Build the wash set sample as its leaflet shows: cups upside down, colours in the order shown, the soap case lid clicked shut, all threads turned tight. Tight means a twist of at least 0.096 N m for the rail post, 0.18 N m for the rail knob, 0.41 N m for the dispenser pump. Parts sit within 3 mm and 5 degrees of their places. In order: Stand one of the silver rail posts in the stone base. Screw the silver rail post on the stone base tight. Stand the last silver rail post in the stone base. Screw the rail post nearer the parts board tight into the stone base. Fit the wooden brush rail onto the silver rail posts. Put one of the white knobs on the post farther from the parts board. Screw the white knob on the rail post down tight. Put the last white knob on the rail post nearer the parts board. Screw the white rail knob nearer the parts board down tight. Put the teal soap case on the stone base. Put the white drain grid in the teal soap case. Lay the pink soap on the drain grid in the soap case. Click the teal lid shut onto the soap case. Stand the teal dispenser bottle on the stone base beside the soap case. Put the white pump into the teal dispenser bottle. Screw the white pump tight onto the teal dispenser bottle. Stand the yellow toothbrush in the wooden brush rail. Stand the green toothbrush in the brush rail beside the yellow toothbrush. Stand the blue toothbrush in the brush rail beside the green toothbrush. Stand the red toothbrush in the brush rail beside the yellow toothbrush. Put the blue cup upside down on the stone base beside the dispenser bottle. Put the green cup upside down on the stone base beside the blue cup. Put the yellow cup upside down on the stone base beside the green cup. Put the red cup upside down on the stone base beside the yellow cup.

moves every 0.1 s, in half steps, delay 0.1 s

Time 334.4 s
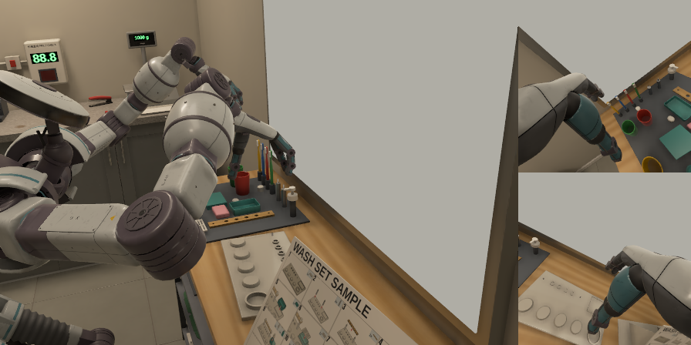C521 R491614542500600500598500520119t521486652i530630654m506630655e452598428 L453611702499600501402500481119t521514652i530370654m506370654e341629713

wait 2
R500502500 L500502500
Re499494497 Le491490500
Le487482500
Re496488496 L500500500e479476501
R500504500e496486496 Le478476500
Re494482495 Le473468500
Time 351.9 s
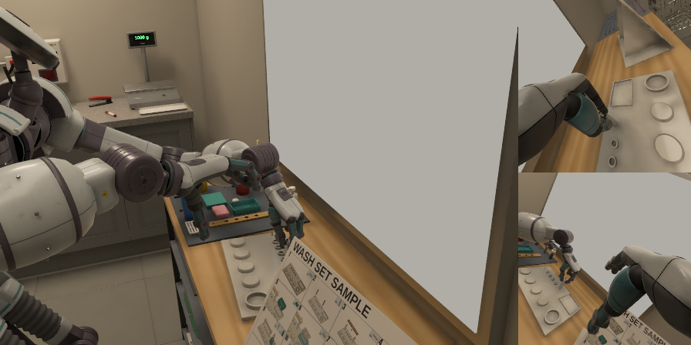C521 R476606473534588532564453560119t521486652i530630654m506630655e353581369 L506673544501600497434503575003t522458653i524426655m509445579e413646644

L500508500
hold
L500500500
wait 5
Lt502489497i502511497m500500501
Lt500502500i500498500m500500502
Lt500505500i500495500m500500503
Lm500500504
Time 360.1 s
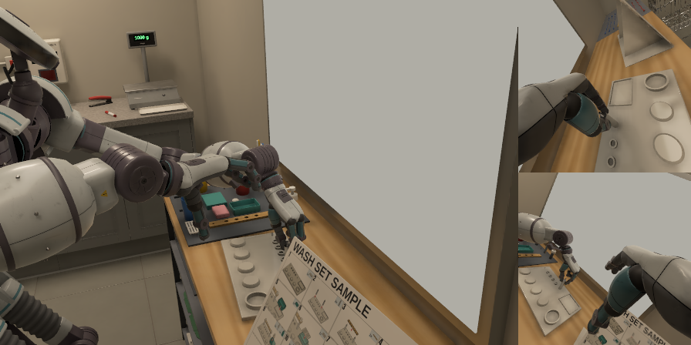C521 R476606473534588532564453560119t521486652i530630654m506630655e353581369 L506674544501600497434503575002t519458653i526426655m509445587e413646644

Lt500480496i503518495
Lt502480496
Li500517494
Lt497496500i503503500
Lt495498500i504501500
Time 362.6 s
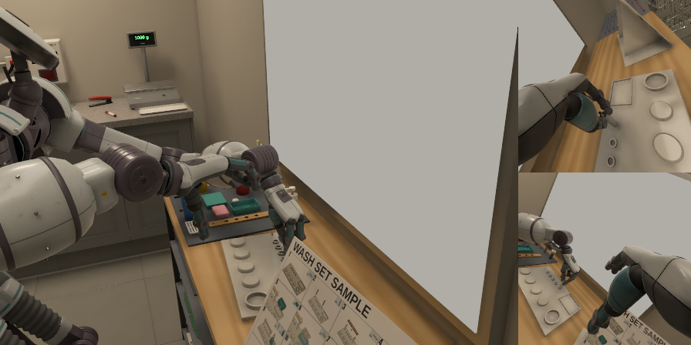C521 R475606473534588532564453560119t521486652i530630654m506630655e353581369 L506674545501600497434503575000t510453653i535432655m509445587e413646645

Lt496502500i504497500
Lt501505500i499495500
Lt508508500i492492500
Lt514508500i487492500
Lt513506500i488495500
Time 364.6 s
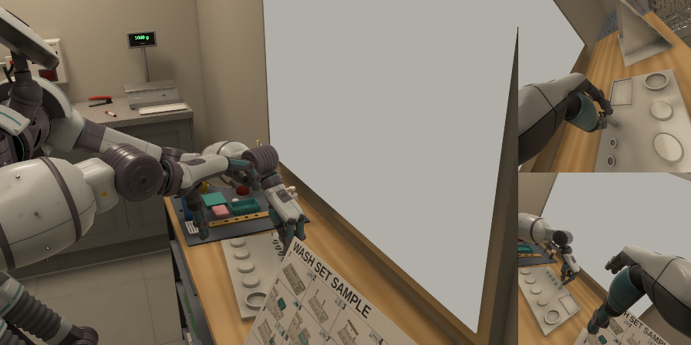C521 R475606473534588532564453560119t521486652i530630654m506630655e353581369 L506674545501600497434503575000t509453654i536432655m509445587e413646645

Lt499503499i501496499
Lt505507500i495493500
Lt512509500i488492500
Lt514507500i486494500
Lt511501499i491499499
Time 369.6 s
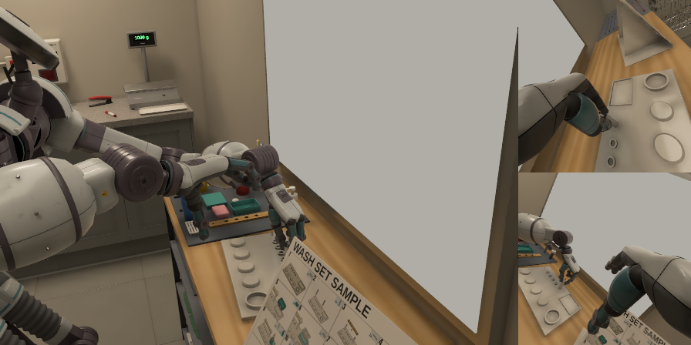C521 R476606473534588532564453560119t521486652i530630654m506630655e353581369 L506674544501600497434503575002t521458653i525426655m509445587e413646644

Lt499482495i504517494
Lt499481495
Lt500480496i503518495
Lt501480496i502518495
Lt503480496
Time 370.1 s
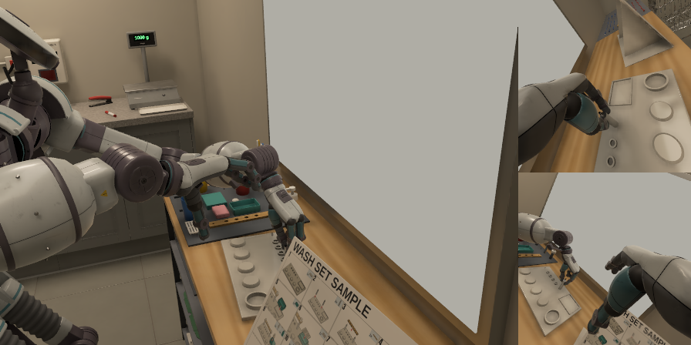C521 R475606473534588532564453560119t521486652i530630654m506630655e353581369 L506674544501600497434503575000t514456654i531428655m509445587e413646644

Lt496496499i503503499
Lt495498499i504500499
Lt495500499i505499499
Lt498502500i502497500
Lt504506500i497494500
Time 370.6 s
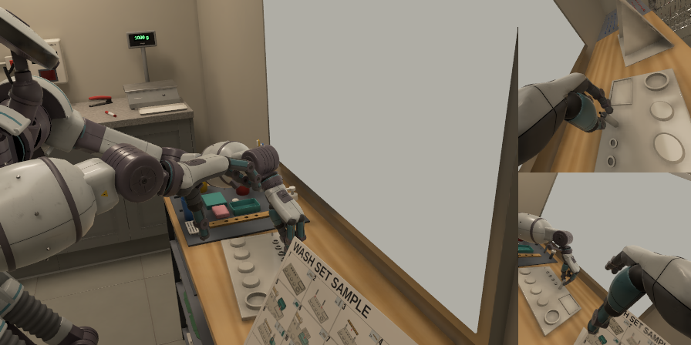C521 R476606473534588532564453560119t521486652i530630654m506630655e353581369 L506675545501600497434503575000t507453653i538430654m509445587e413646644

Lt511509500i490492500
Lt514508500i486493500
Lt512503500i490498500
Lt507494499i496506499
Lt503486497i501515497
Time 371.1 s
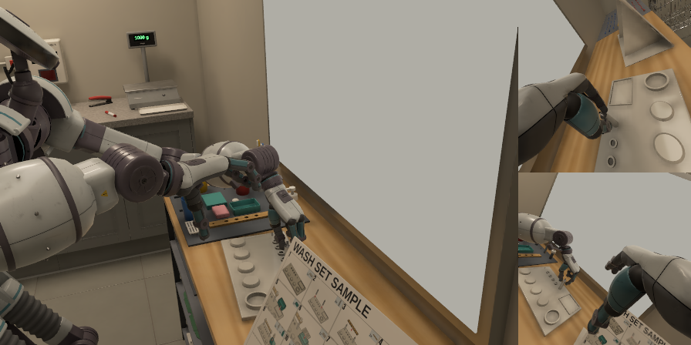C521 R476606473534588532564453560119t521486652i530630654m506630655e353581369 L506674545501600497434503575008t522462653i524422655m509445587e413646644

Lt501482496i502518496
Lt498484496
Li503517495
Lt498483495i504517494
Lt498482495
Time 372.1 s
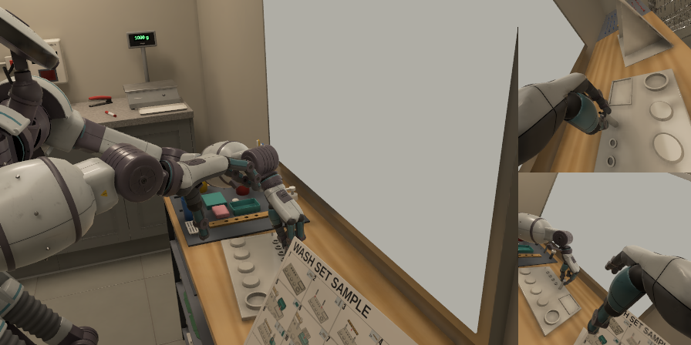C521 R475606473534588532564453560119t521486652i530630654m506630655e353581369 L506674544501600497434503575000t513455653i533429655m509445587e413646644

Lt496498499i503502499
Lt494500500i505499500
Lt496501500i504497500
Lt501505500i499495500
Lt508508500i492492500
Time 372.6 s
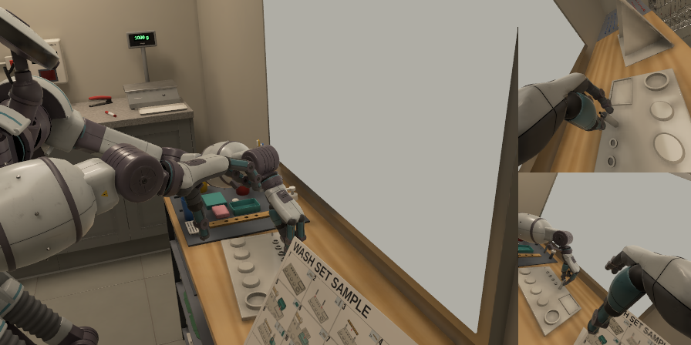C521 R476606473534588532564453560119t521486652i530630654m506630655e353581369 L506675545501600497434503575000t506454653i538429655m509445587e413646644

Lt514508500i487492500
Lt513506500i488495500
Lt509498499i494503499
Lt504489497i499512497
Lt502482496i502517496
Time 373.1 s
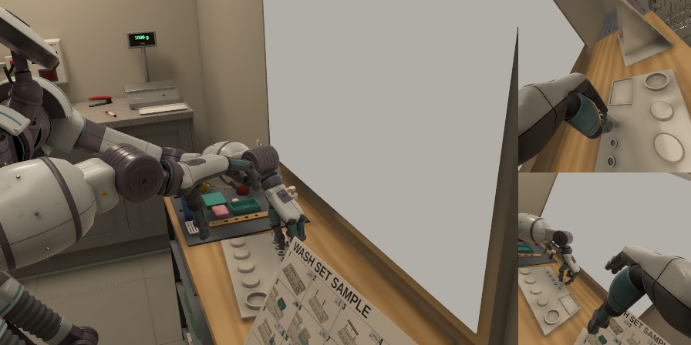C521 R476606473534588532564453560119t521486652i530630654m506630655e353581369 L506674545501600497434503575006t522460653i524423655m509445587e413646644

Lt498483496i503517496
hold
L500502500i503517494
Lt498483495i503517494
Lt499482495i504517494
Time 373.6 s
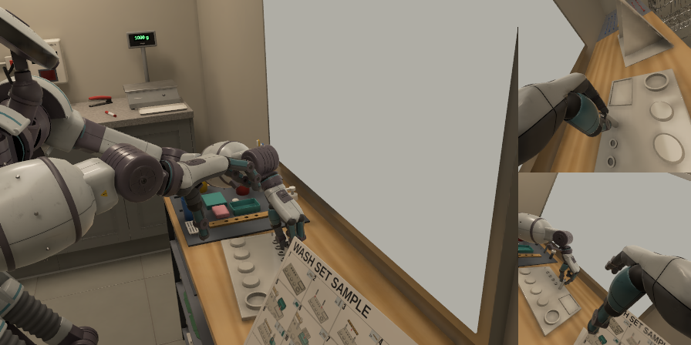C521 R475606473534588532564453560119t521486652i530630654m506630655e353581369 L506674544502600497434503575002t520458653i525426655m509445587e413646644

Lt499480495i504517494
Li503518495
Lt502480496
Li500518495
Lt496496500i503503499
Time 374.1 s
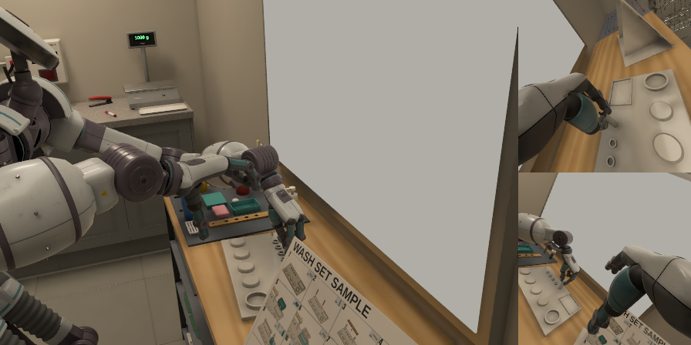C521 R475606473534588532564453560119t521486652i530630654m506630655e353581369 L506674544501600497434503575000t512455653i533430655m509445587e413646644

Lt495499499i505500499
Lt495500500i505498500
Lt499503500i502496500
Lt505507500i495493500
Lt512508500i488492500
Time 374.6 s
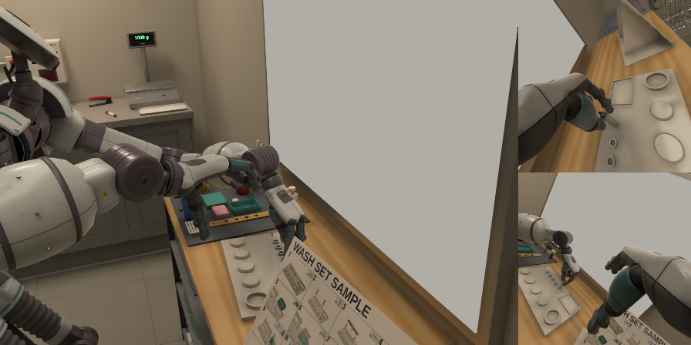C521 R476606473534588532564453560119t521486652i530630654m506630655e353581369 L506675545501600497434503575000t507455653i538428655m509445587e413646644

Lt514507500i486494500
Lt511502500i491499500
Lt506493498i497508498
Lt503484496i502516496
Lt502482496i503517496
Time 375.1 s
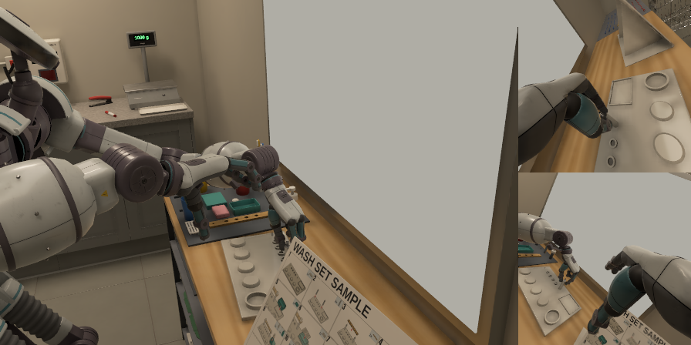C521 R476606473534588532564453560119t521486652i530630654m506630655e353581369 L506675545501600497434503575004t523459653i524425654m509445587e413646644

Lt498484496i503517496
Li503517495
Lt497483495i503517494
Lt498482495i504517494
Lt499481495i504517494
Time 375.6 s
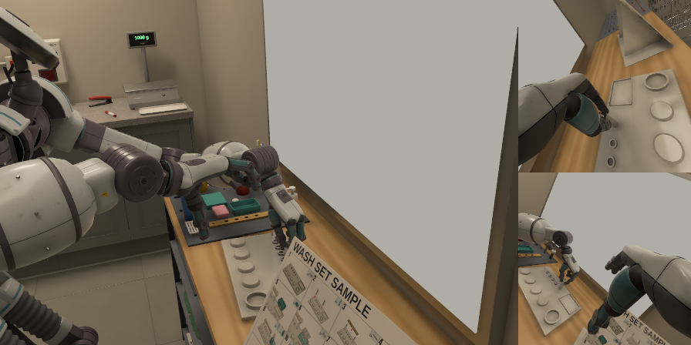C521 R476606473534588532564453560119t521486652i530630654m506630655e353581369 L506674544502600497434503575002t519458653i526426655m509445587e413646644

Lt500480495i503517494
Lt502480496i502518494
hold
Lt505481497i499517495
Lt496499500i502500500
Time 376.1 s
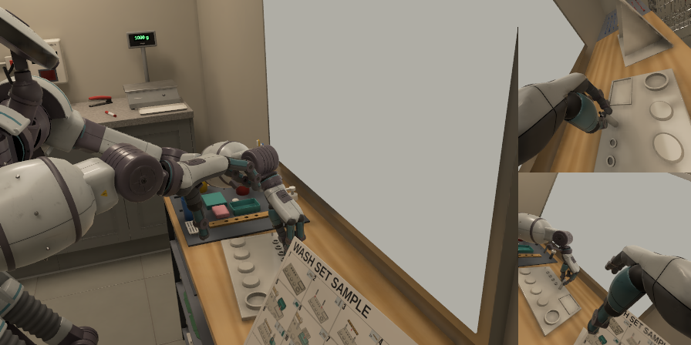C521 R475606473534588532564453560119t521486652i530630654m506630655e353581369 L506674545501600497434503575000t511453653i535431655m509445587e413646645

Lt495501500i504498500
Lt496503500i502496500
Lt502506500i498494500
Lt509508500i491492500
Lt515508500i487493500
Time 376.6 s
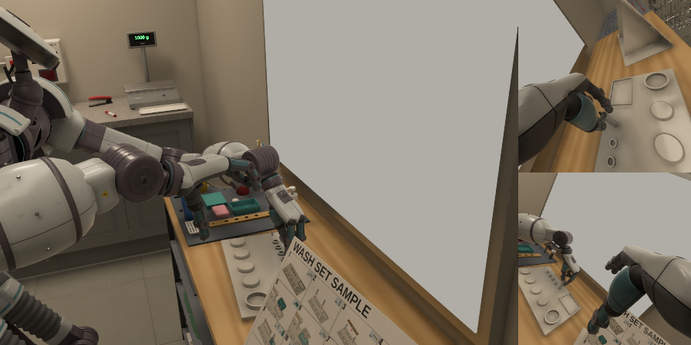C521 R476606473534588532564453560119t521486652i530630654m506630655e353581369 L506675544501600497434503575000t508456654i536427655m509445587e413646644

Lt513504500i489496500
Lt508496499i495504499
Lt503487497i500513497
Lt502482496i502518496
Lt498484495i503517495
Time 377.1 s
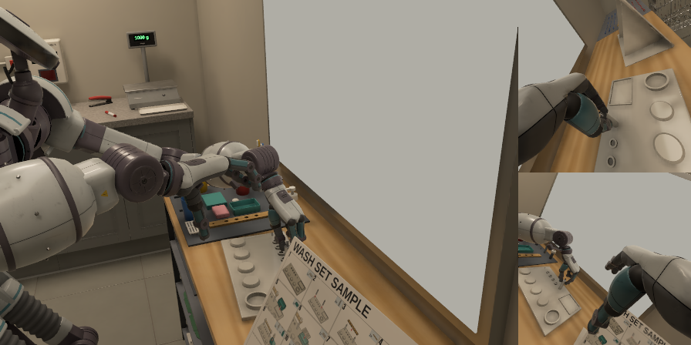C521 R476606473534588532564453560119t521486652i530630654m506630655e353581369 L506675544501600497434503575003t523459653i524425654m509445587e413646644

Lt498484495
Lt497483495i503517494
Lt498482495i503517494
Lt499481495i504517494
hold
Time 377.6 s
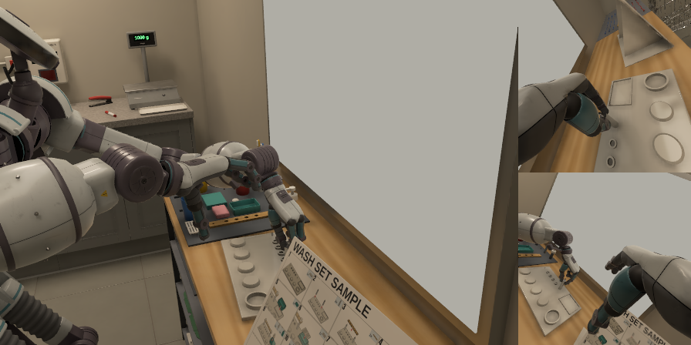C521 R476606473534588532564453560119t521486652i530630654m506630655e353581369 L506675544501600497434503575002t518458653i526426655m509445587e413646644

Lt501480496i503518495
Lt502480496i502518495
hold
Lt495496499i503502499
Lt494499500i504499500
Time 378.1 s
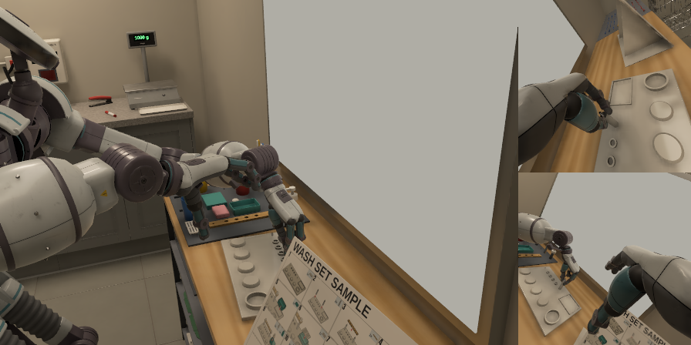C521 R475606473534588532564453560119t521486652i530630654m506630655e353581369 L506674545501600497434503575000t512454654i535431655m509445587e413646645

Lt494501500i504498500
Lt500504500i501496500
Lt507507500i494493500
Lt514508500i488492500
Lt514506500i487494500
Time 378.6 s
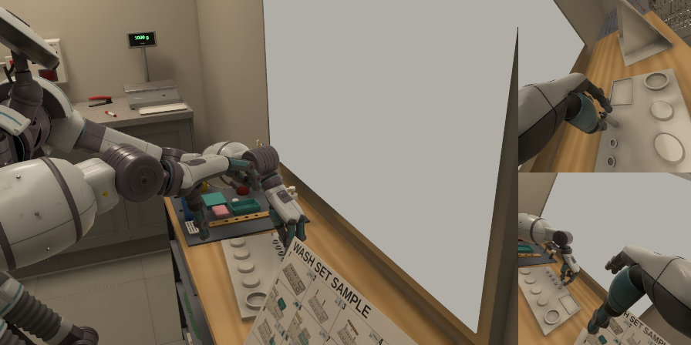C521 R476606473534588532564453560119t521486652i530630654m506630655e353581369 L506675545501600497434503575003t511458654i534425655m509445587e413646644

Lt510500499i492501499
Lt505491498i498510498
Lt502484496i501517496
Lt498483496i503517496
hold
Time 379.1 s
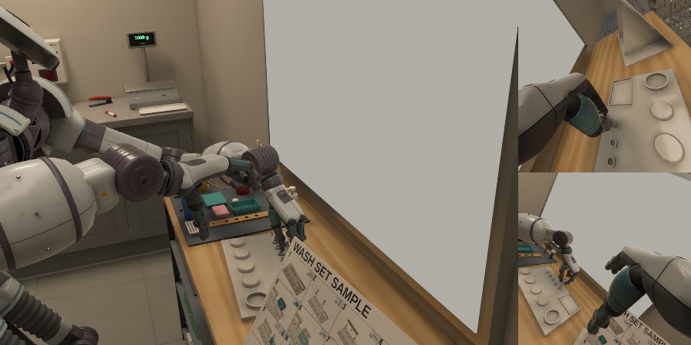C521 R476606473534588532564453560119t521486652i530630654m506630655e353581369 L506675544501600497434503575003t523458653i524426655m509445587e413646644

Lt498483495i503517495
Lt498483495i503517494
Lt499482495i504517494
Lt499481495
Lt500480495i503518494
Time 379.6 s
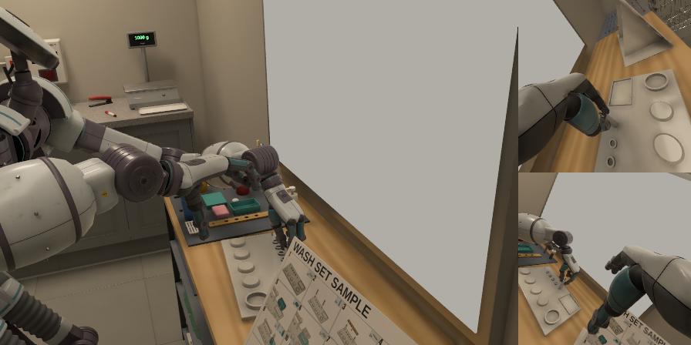C521 R476606473534588532564453560119t521486652i530630654m506630655e353581369 L506674544501600497434503575001t517457653i528427655m509445587e413646644

Lt501480496
Lt503480496i500518494
Lt496496500i503503500
Lt495499500i504500500
Lt495500500i505498500
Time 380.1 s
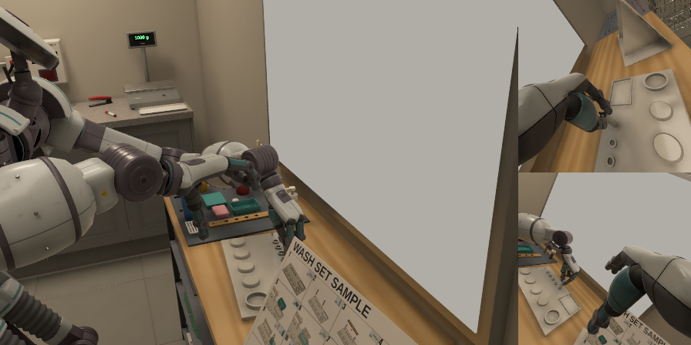C521 R475606473534588532564453560119t521486652i530630654m506630655e353581369 L506674545501600497434503575000t509454654i535431655m509445587e413646645

Lt498502500i502497500
Lt504506500i497494500
Lt511508500i490492500
Lt515508500i487493500
Lt512503499i490498500
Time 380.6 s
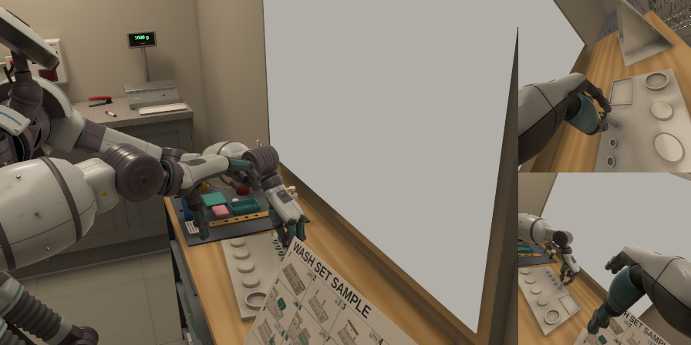C521 R476606473534588532564453560119t521486652i530630654m506630655e353581369 L506675545501600497434503575005t514459654i531423655m509445587e413646644

Lt507495498i496506499
Lt503486497i501515497
Lt501482496i502518496
Lt497484496i502517495
Lt497484495
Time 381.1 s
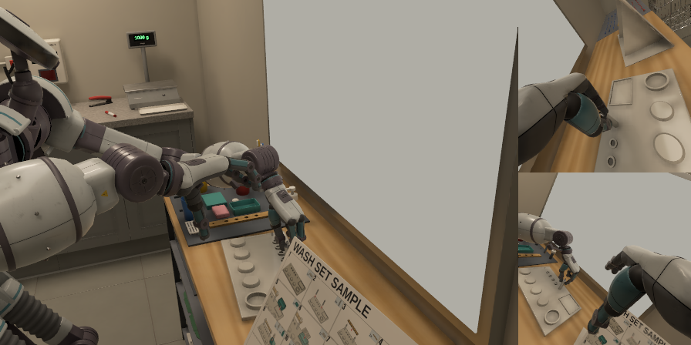C521 R476606473534588532564453560119t521486652i530630654m506630655e353581369 L506674544501600497434503575002t523458653i524426655m509445587e413646644

Lt498483495i504517494
L502502501t498482495
Lt499481495i505517494
Lt499480495i503518494
Lt500480496i502518494
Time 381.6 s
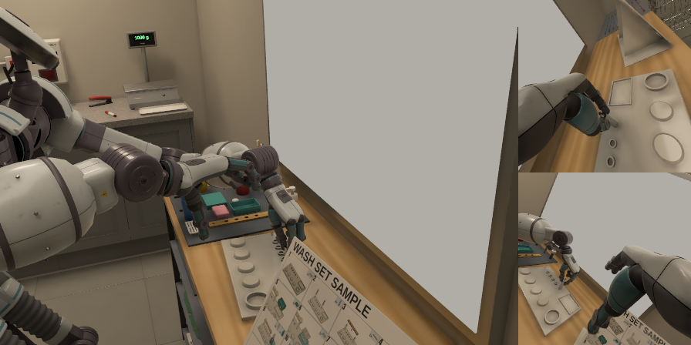C521 R475606473534588532564453560119t521486652i530630654m506630655e353581369 L506674544501600497434503575000t517457653i529427655m509445587e413646644

Lt502480496i500518494
hold
Lt497497500i504501500
Lt495500500i506499500
Lt496501500i505498500
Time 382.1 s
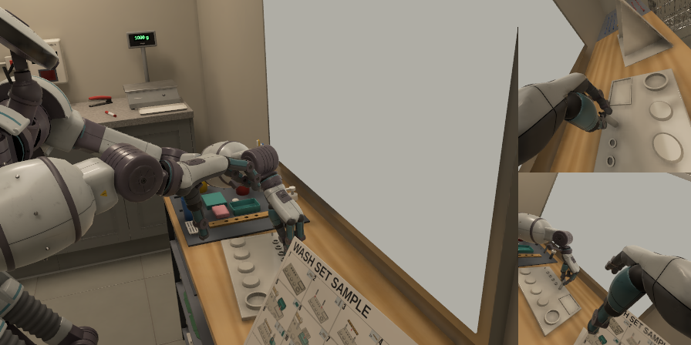C521 R475606473534588532564453560119t521486652i530630654m506630655e353581369 L506674545501600497434503575000t509453654i535431655m509445587e413646644

Lt500505500i499495500
Lt508508500i492492500
Lt514508500i487492500
Lt514506500i488495500
Lt509498499i494503499
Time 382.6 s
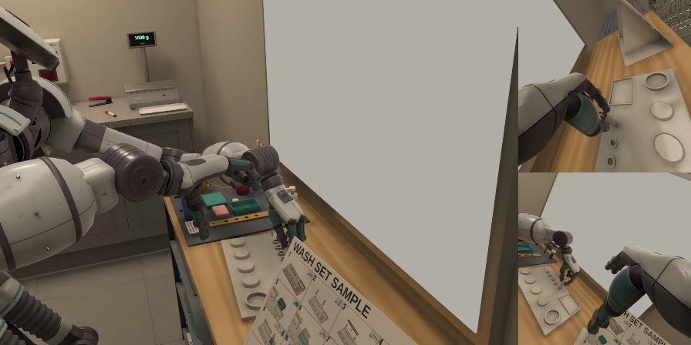C521 R476606473534588532564453560119t521486652i530630654m506630655e353581369 L506675544501600497434503575007t517461654i528422655m509445587e413646644

Lt504489497i499512497
Lt502482496i502517496
Lt498483496i503517496
hold
Lt498483495i503517495
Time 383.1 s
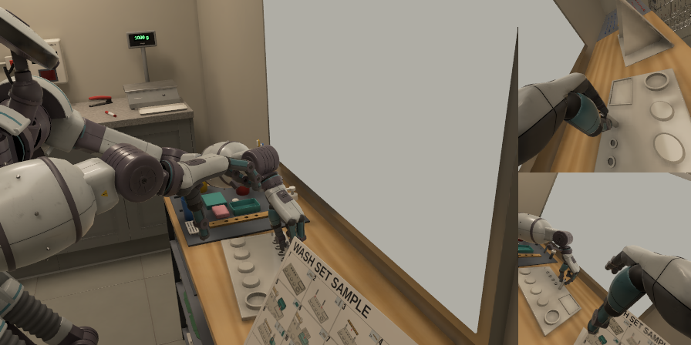C521 R476606473534588532564453560119t521486652i530630654m506630655e353581369 L506675544502600497434503575002t522458654i525426655m509445587e413646644

Lt498482495
Lt499481495i503517494
Lt499480495i503517494
Lt500480495i503518494
Lt501480496
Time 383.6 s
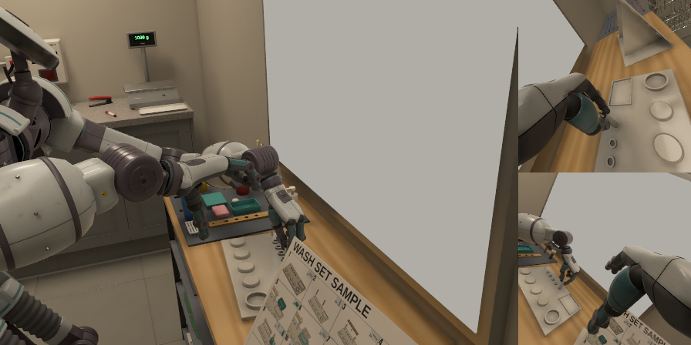C521 R475606473534588532564453560119t521486652i530630654m506630655e353581369 L506674544501600497434503575000t516457654i529427655m509445587e413646644

Lt503480496i501518494
Lt496496500i504503500
Lt495499500i505500500
Lt495501500i504498500
Lt499503499i501496499
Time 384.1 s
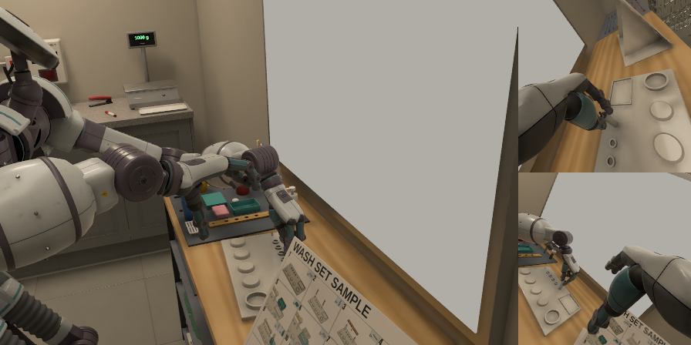C521 R476606473534588532564453560119t521486652i530630654m506630655e353581369 L506675545501600497434503575000t508453654i537431655m509445587e413646644

Lt505507499i495493500
Lt512508499i489492500
Lt515507500i487493500
Lt511502500i491499500
Lt506493499i497508499
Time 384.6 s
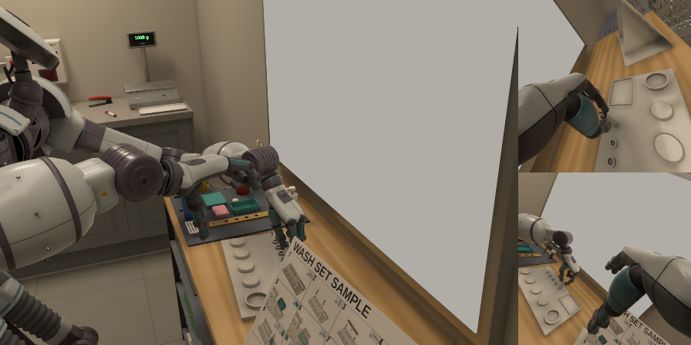C521 R476606473534588532564453560119t521486652i530630654m506630655e353581369 L506675544501600497434503575008t520462653i526421655m509445587e413646644

Lt502484497i501516497
Lt501482496i502517496
Lt498484495i503517495
Lt497484495
Lt498483495i504517494
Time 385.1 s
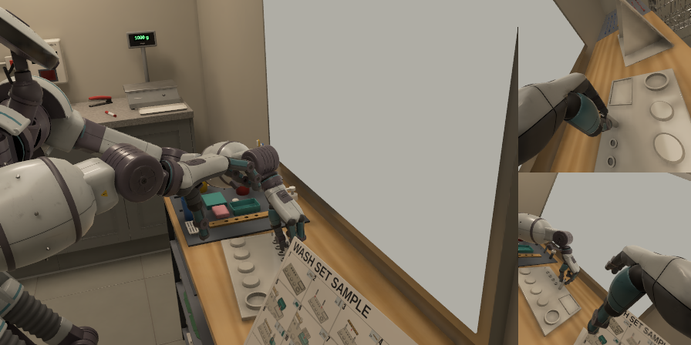C521 R476606473534588532564453560119t521486652i530630654m506630655e353581369 L506675544501600497434503575002t522458653i524426655m509445587e413646644

Lt498482495i504517494
Lt498481495i504518494
Lt499480495i503518494
Lt501480496i502518494
Lt503480496
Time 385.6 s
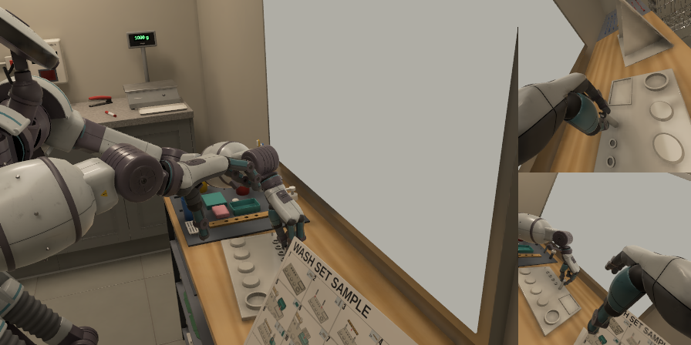C521 R475606473534588532564453560119t521486652i530630654m506630655e353581369 L506675544501600497434503575000t514456653i531428655m509445587e413646644

Li499517494
Lt496498500i504501500
Lt494501500i505499500
Lt496502500i503497500
Lt502505500i498494500
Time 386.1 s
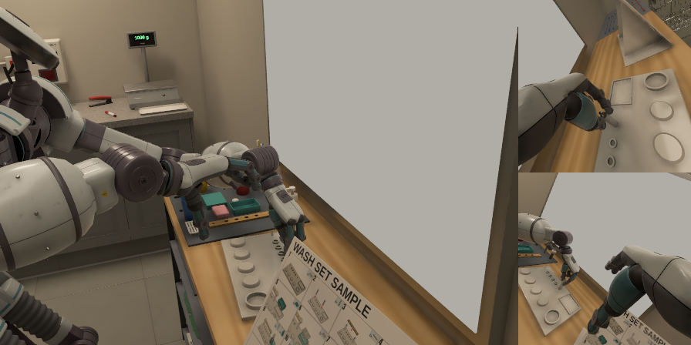C521 R476606473534588532564453560119t521486652i530630654m506630655e353581369 L506675545501600497434503575000t506454653i538431655m509445587e413646644

Lt510508500i491492500
Lt515508500i487493500
Lt513504499i489496500
Lt508497499i495504499
Lt503488497i500513497
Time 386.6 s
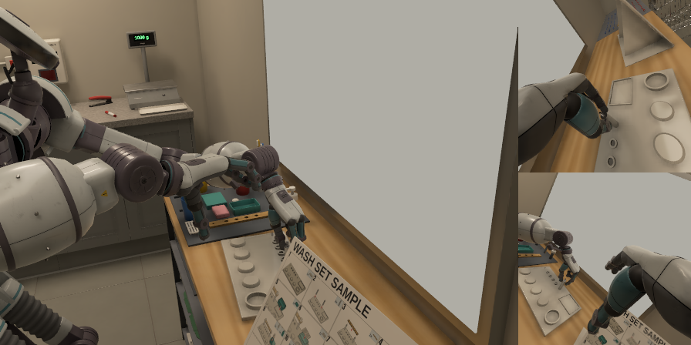C521 R476606473534588532564453560119t521486652i530630654m506630655e353581369 L506675544501600497434503575008t522461653i524422655m509445587e413646644

Lt502483496i502518496
Lt498484496i503517496
Lt498484496i503516495
Lt497483495i503516494
Lt498482495i503517494
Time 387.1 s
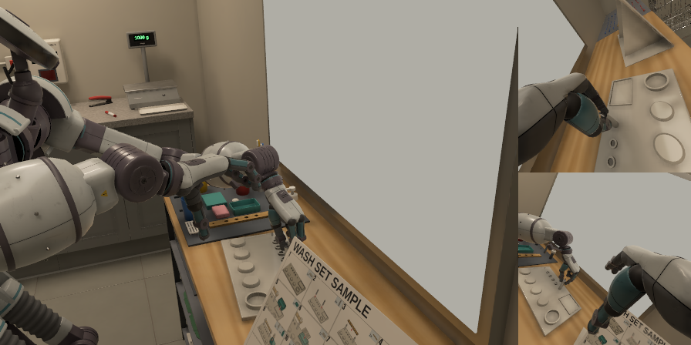C521 R476606473534588532564453560119t521486652i530630654m506630655e353581369 L506674544502600497434503575003t521458653i525426655m509445587e413646644

Lt498481495i504517494
Lt499480495i504517494
Lt501480496i504518495
L502502501t503480496
Li500518494
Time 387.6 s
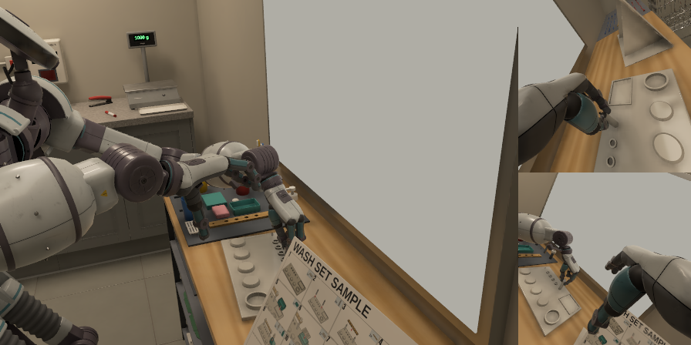C521 R475606473534588532564453560119t521486652i530630654m506630655e353581369 L506674545501600497434503575000t513455653i533429655m509445587e413646644

Lt496497500i502502500
Lt495500500i504499500
Lt495501500i504497500
Lt500504500i501495500
Lt507507500i494492500
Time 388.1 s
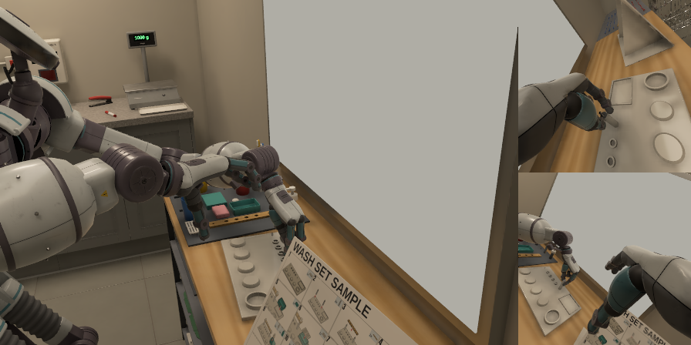C521 R476606473534588532564453560119t521486652i530630654m506630655e353581369 L506675545501600497434503575000t506454653i539430655m509445587e413646644

Lt513508500i487492500
Lt514506500i487495500
Lt509500499i492501499
Lt505491498i498510498
Lt502484496i501517496
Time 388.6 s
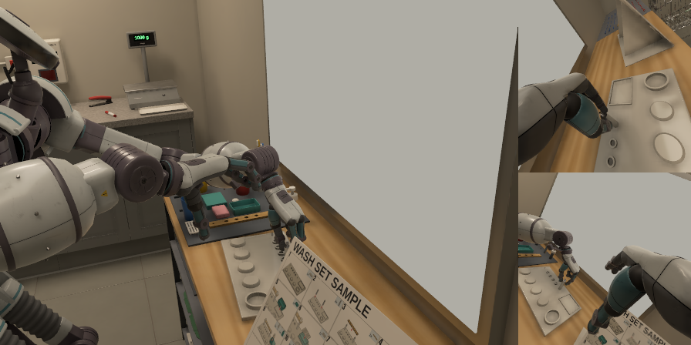C521 R476606473534588532564453560119t521486652i530630654m506630655e353581369 L506675544501600497434503575006t522460653i524423655m509445587e413646644

Lt498483496i503517496
Li503517495
Lt498483495
Li504517494
Lt499482495
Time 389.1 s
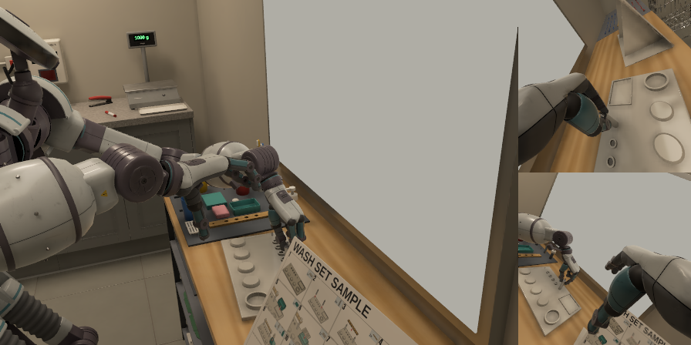C521 R476606473534588532564453560119t521486652i530630654m506630655e353581369 L506675544501600497434503575002t520458653i525426655m509445587e413646644

Lt499481495i504518494
Lt500480496
Lt502480496i502518494
Lt503480496
Lt496496500i504504500
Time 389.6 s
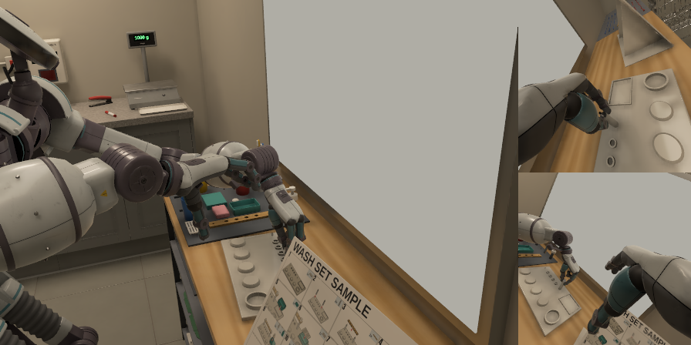C521 R475606473534588532564453560119t521486652i530630654m506630655e353581369 L506675545501600497434503575000t512454654i533429655m509445587e413646644

Lt496499500i504501500
Lt495501500i505499500
Lt498502499i502497499
Lt503506500i496493500
Lt511508500i490492500
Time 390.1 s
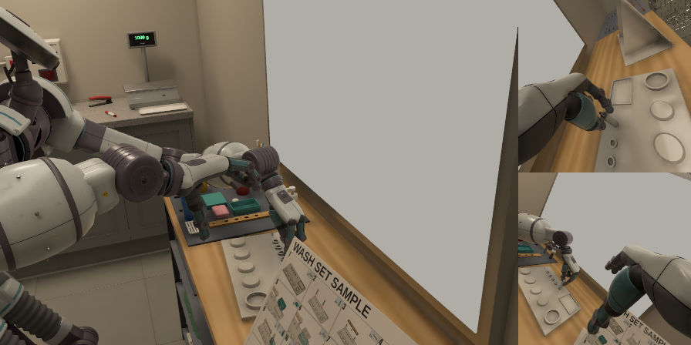C521 R476606473534588532564453560119t521486652i530630654m506630655e353581369 L506675545501600497434503575000t507454653i538429654m509445587e413646644

Lt514508500i486493500
Lt512503499i490498500
Lt507495498i496506499
Lt503486497i501514497
Lt502482496i503518496
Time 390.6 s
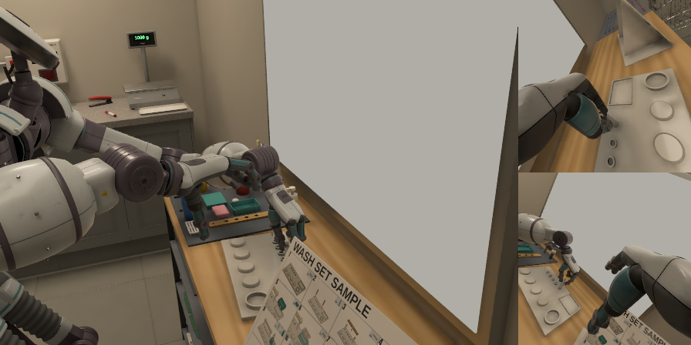C521 R476606473534588532564453560119t521486652i530630654m506630655e353581369 L506675545501600497434503575005t523460653i524424655m509445587e413646644

Lt498484496i503517495
Lt497484496
Lt497483495
Lt498482495i503517494
Lt499481495i504518494
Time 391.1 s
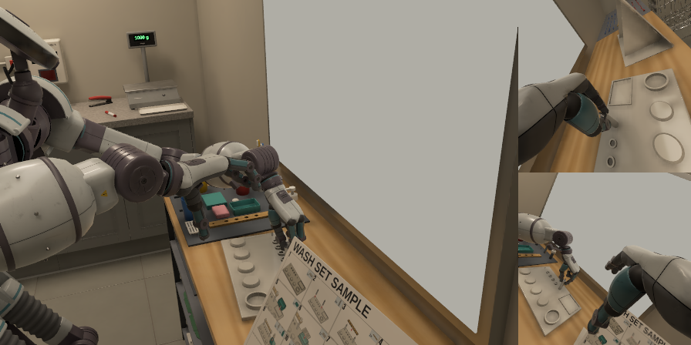C521 R475606473534588532564453560119t521486652i530630654m506630655e353581369 L506675544501600497434503575002t519458653i525426655m509445587e413646644

Li504518494
Lt501480496
Li501518494
Lt504481497
Lt495497500i503503500
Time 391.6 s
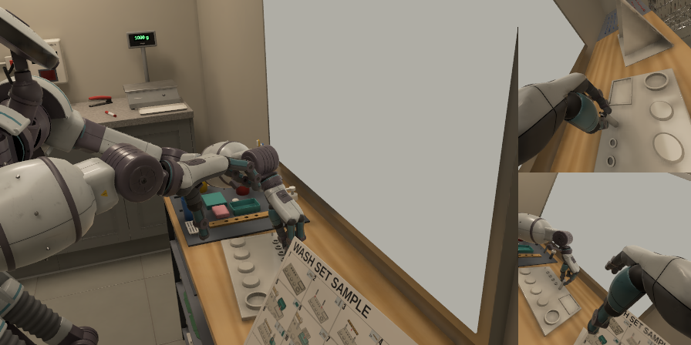C521 R475606473534588532564453560119t521486652i530630654m506630655e353581369 L506675545501600497433503575000t513454654i534430655m509445587e413646644

Lt493499499i504498500
Lt494501499
Lt500504499i499495500
Lt508508500i492492500
Lt514508500i487492500
